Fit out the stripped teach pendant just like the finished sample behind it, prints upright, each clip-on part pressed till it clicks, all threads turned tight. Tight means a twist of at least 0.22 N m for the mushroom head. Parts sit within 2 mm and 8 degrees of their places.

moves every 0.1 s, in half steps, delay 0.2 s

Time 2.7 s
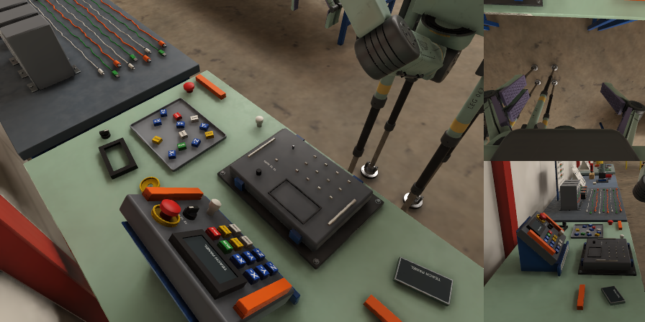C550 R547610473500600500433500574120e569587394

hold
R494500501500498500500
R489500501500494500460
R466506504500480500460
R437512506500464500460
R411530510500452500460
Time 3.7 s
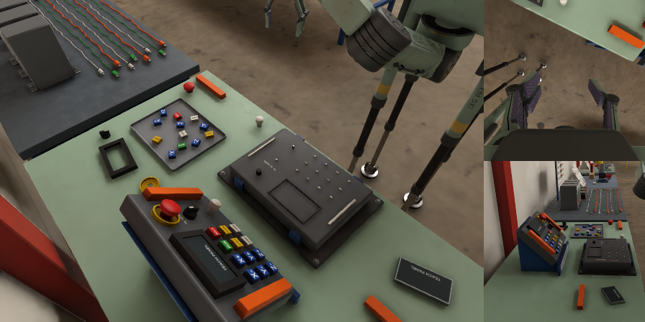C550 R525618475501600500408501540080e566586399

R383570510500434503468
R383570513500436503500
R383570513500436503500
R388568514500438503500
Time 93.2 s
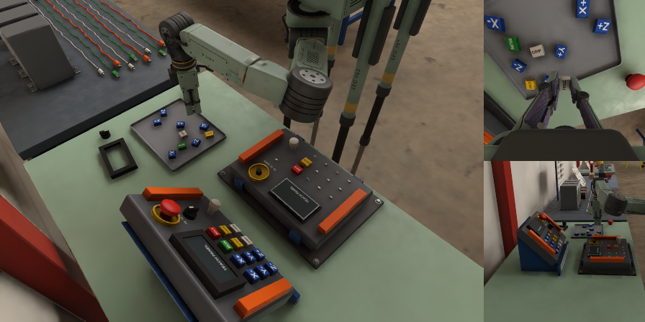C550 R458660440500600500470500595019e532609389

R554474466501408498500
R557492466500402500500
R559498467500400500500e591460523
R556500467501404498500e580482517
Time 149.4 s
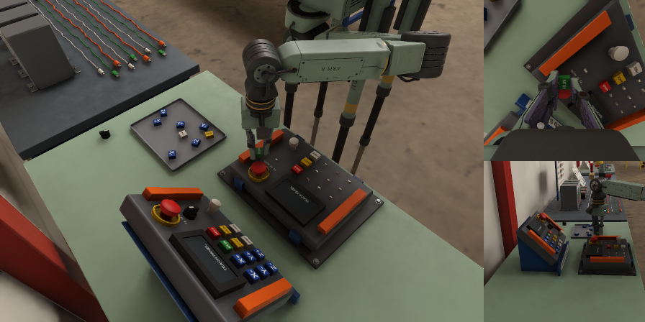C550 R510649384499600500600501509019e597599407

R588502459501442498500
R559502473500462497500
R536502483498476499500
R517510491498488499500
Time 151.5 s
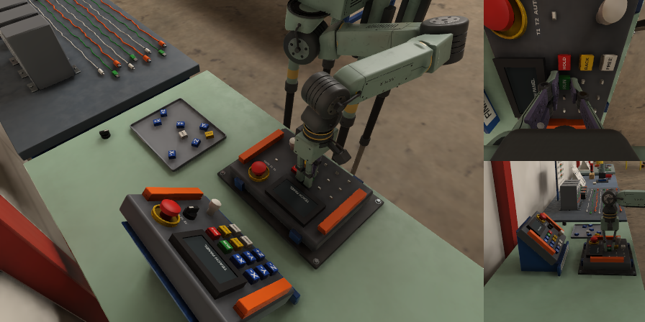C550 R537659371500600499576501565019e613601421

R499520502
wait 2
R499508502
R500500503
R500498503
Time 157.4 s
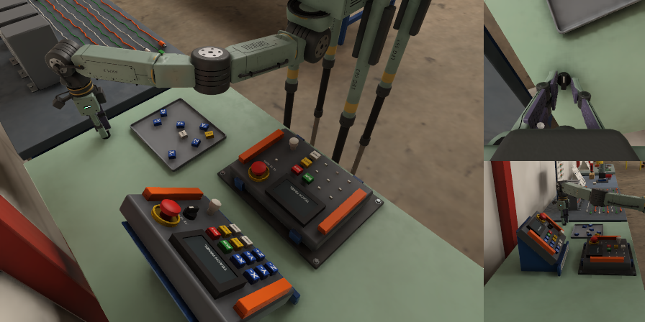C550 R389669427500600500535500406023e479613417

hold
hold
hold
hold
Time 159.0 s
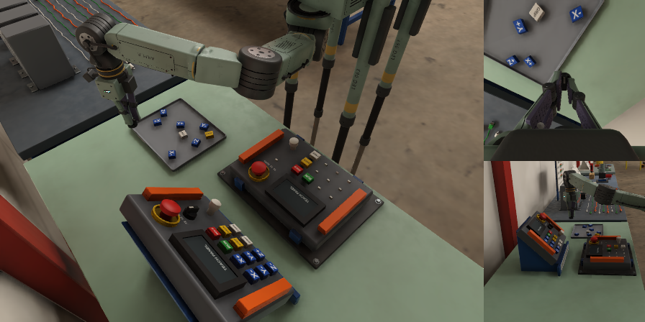C550 R421649417498600499467499406009e506602399

R622500461501576496500e616508469
R622500464501576498500e624496480
R622502464501576498500e625502489
R621502462500576497500e624496500
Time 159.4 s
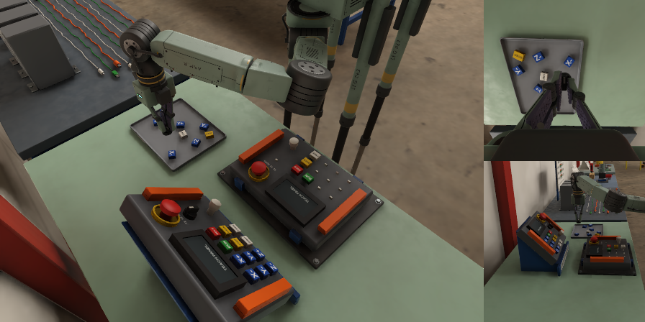C550 R444649410499600499427499432009e531606389

R619502461501574496500e622498509
R621500462500574497500e624496520
R620500464501574498500e625496532
R624500462501576498500e625498542
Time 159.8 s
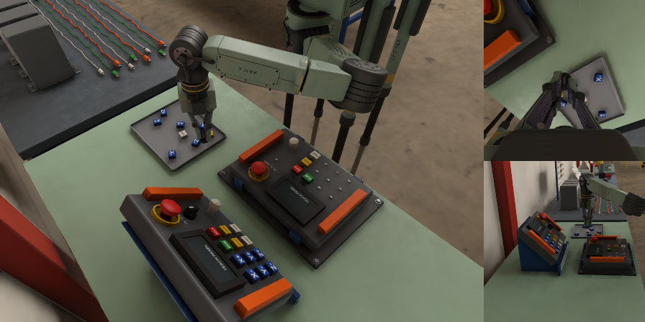C550 R473650401499600499401499489009e559606389

R621500462501576498500e617496551
R618502463500574497500e609504555
R607502467500566497500e593500557
R593500471501558498500e575506551
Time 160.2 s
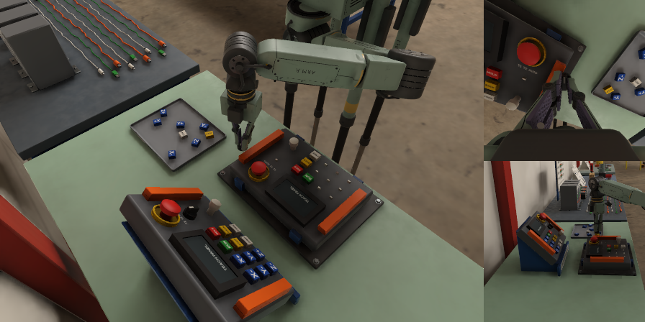C550 R500650393498600500410499544009e586605398

R564500479501542498500e547514531
R538502487498526499500
R519508492498512499500
R507512498
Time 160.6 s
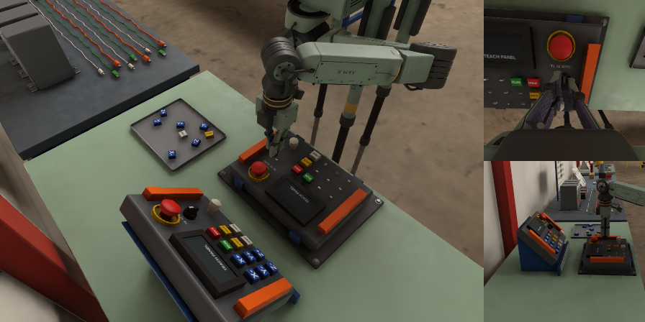C550 R517650387499600500433499574009e603608408

R500518500
R500520500
R500514500
R500506500
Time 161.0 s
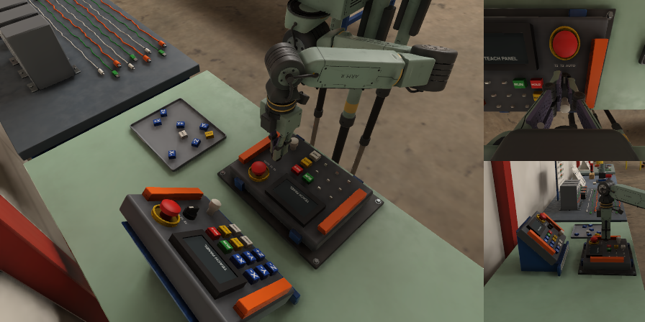C550 R519653387499600500435500576009e604610409

hold
hold
R499504502
R500506503501500498500
R500508503
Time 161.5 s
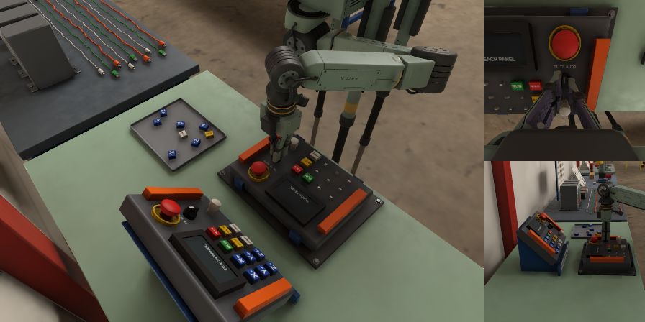C550 R519654387499600500435500576009e605611409

R499510502
R500514500
R500516500
R500518500
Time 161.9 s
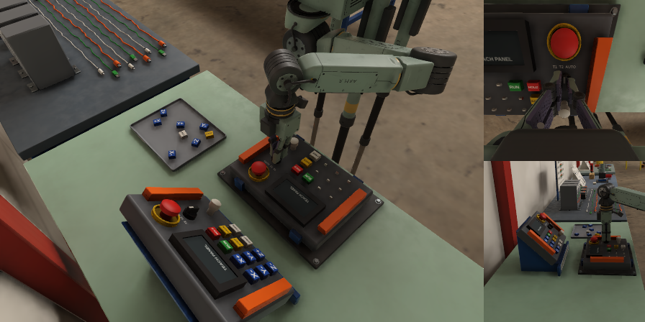C550 R519656387500600500435500576009e605611409

R500524500
hold
hold
hold
R498510499
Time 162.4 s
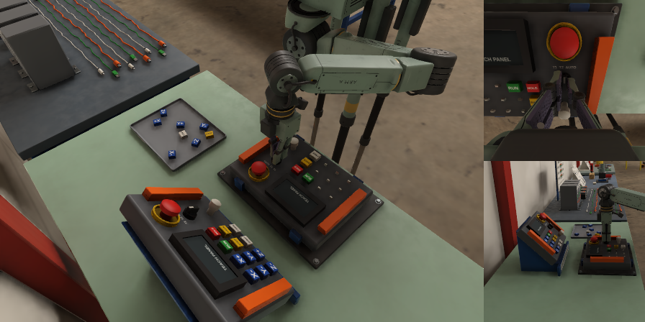C550 R519657387500600500435500576009e605612409

R498500499
R500498500
hold
hold
R498500499
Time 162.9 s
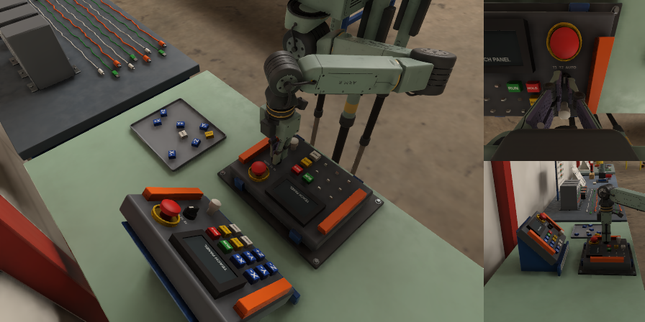C550 R519657387500600500435500576009e605612409

R498502499500500500510
R498504499500500500509
hold
R500500500
hold
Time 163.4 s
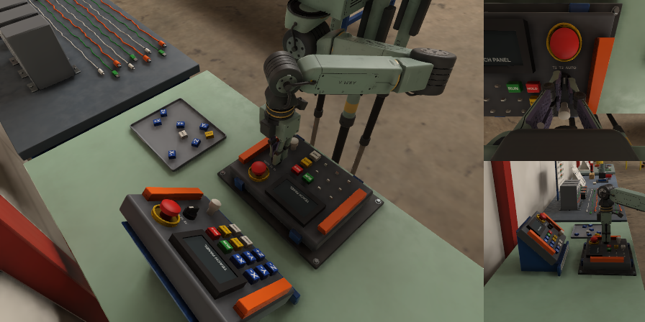C550 R519657387500600500435500576013e605612409

hold
hold
R500482500
R499464502
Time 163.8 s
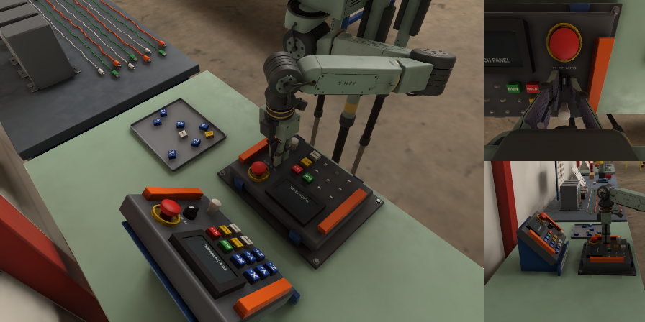C550 R519657387500600500435500576018e605612409

R492458507500502500500
R482466514500506500509
R457480530500514500500
R427494547500520500500e446478465
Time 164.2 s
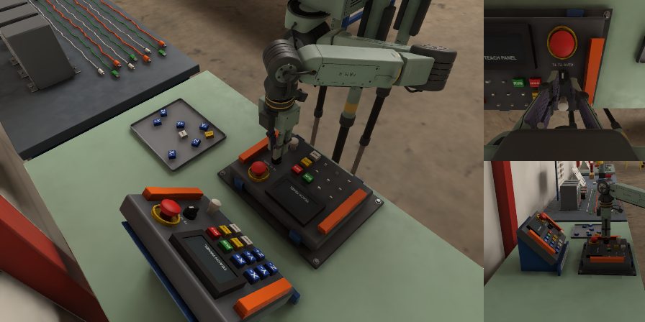C550 R517650388500600500436500577018e604609409

R406500561500526500500e423476455
R397500570500530500500e406478452
R392500573502530501500e394480453
R389500574502530501500e382480459
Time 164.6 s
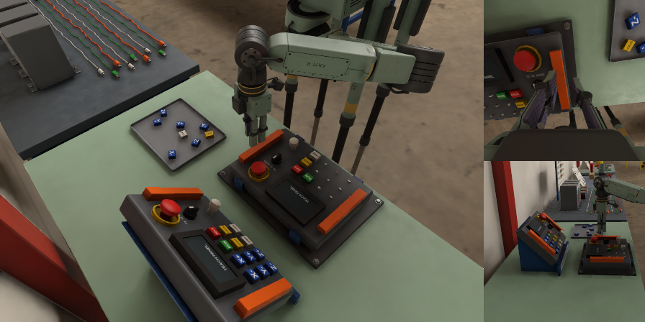C550 R501648399500600500449500586027e592605401

R389500574502530501500e376480467
R391500575500532503500e373484477
R388500575500532503500e366486487
R391502572500530500500e368490496
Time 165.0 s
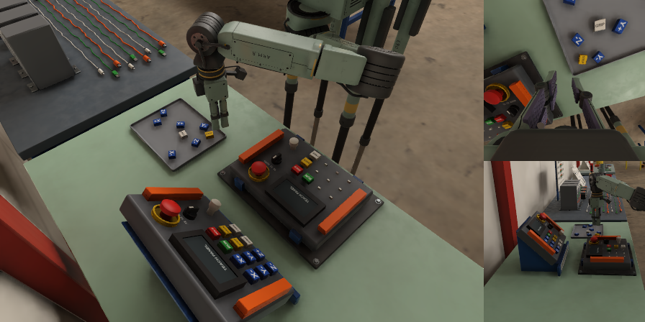C550 R477648415501600500471500596027e566600393

R400510567500528500500e378496504
R416522556500524503500
R441542540500516503500
R464558523500510503500
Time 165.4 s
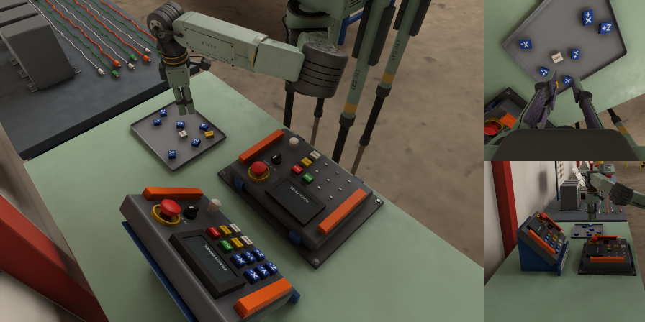C550 R454650430501600500492500600027e538597391

R483556509
R493546502
R500530500
R500516500
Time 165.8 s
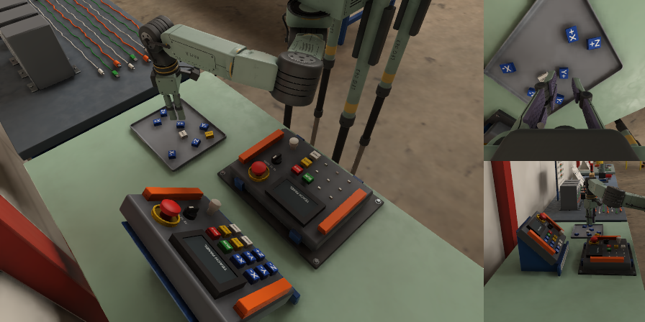C550 R447661435500600500499500600027e526602392

hold
hold
hold
R500510497
R498520496
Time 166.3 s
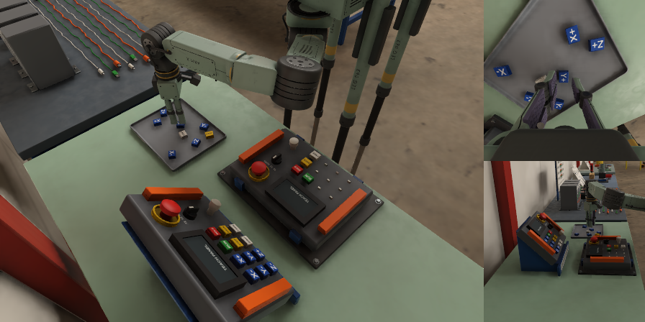C550 R447664435500600500499500600027e526604391

R500522497
R500520500
R500518500
R500516500
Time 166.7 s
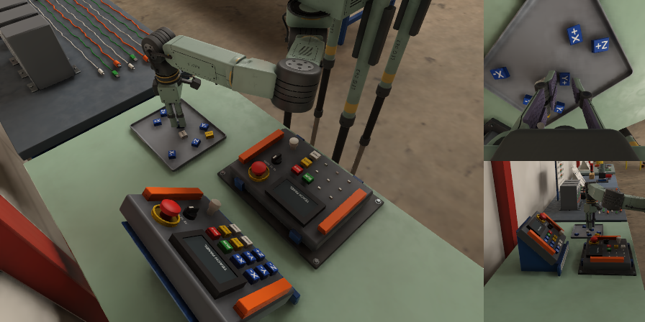C550 R447667435500600500499500600027e526605391

R500510500
R500504500500502500473
hold
hold
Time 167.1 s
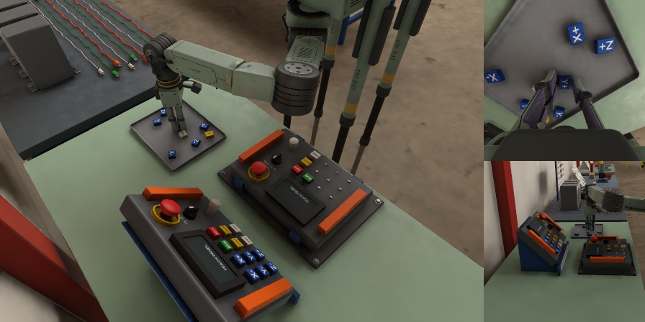C550 R447670435500600500499500600027e526607390

hold
hold
hold
hold
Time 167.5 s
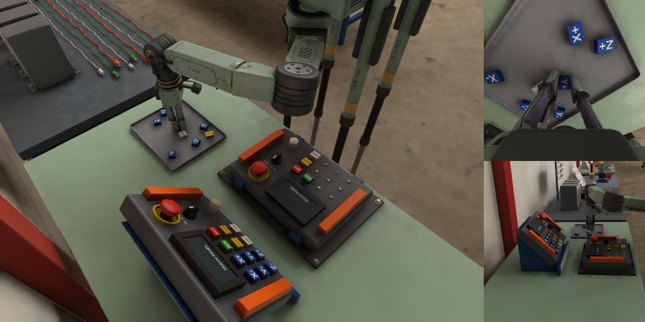C550 R447671435500600500500500600019e526607390

R500480500
R500458500500498500500
R506434495498494499500
R517420488500488500500
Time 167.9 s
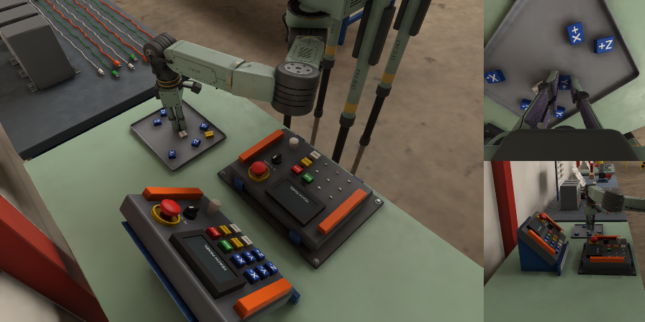C550 R447669435500600500500500600019e526606390

R544424473500474500500
R569442457500458500500e587460502
R590468443501444498500
R602488435501436498500
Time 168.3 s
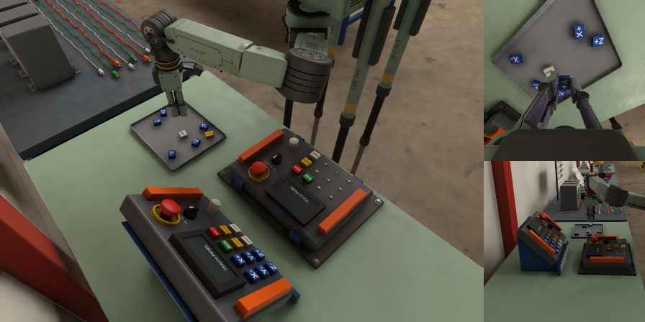C550 R450655433499600500492500600019e533599391

R607498431501432498500
R607500431501432498500
R606502433501432498500e626492537
R609502432500430497500
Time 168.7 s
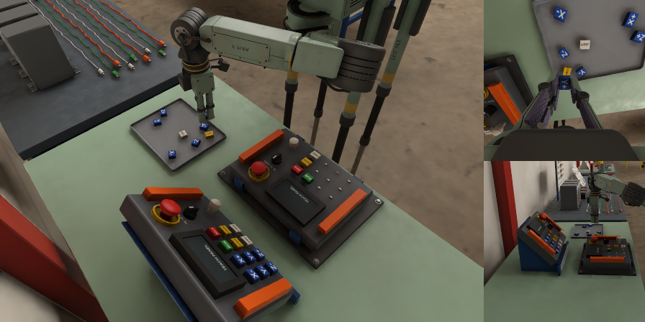C550 R473649418499600500446500584019e559595393

R609500432500432497500
R607500431500432500500
R607502431500432500500
R607500431500432497500e584494565
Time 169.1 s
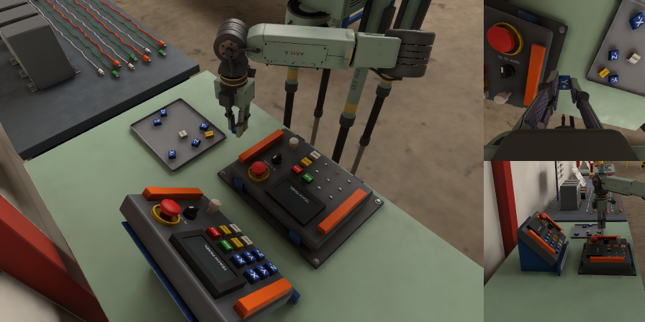C550 R496649404499600500412499547019e586595402

R603500433500434497500e569492564
R604500432498434499500e560496562
R604500434498436499500e551500558
R603500436498436499500e541498552
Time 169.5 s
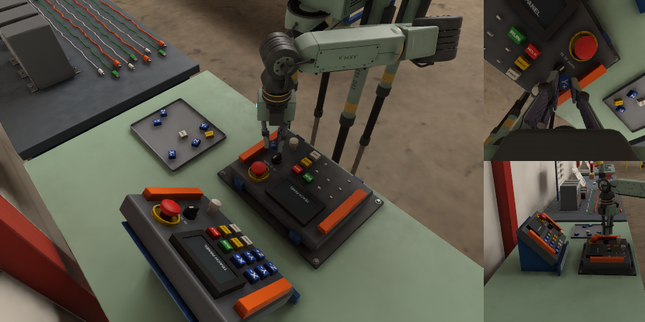C550 R519649389499600500400499497019e605595416

R591500442498442499500e528494542
R579500447498448499500
R557500463498462499500e516512515
R537502475500478500500e512532497
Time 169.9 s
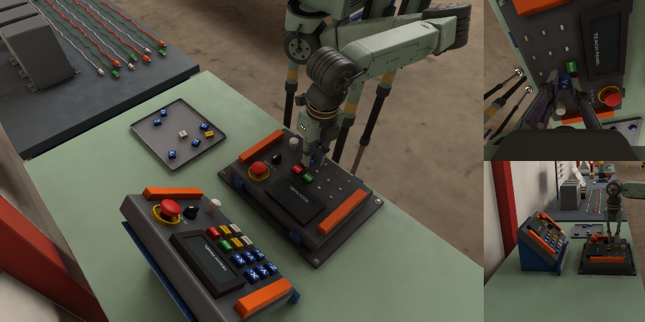C550 R539649377499600500410499456019e615595428

R514512488500490500500e506526492
R504522495e504516495
R500528500
R499528502
